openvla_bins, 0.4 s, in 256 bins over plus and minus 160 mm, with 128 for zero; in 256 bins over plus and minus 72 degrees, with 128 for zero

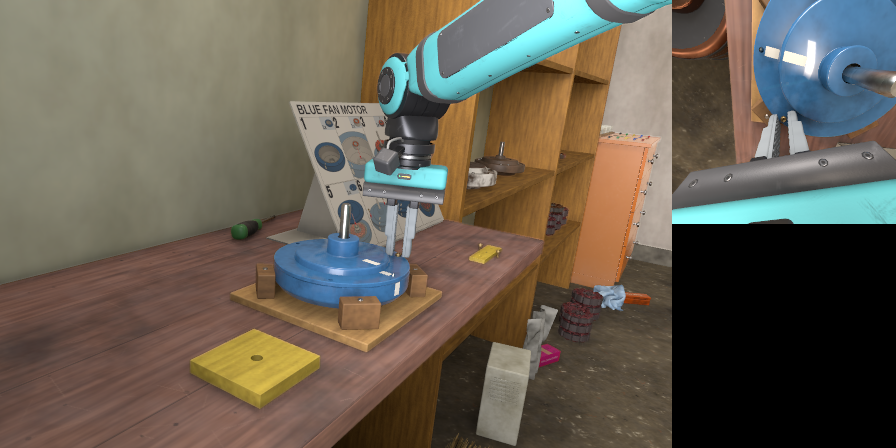R 91 33 759, -7 96 25, -97 -12 21, 13. Camera 297, 7 -96 -26

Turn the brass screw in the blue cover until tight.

128 128 128 134 45 106 29
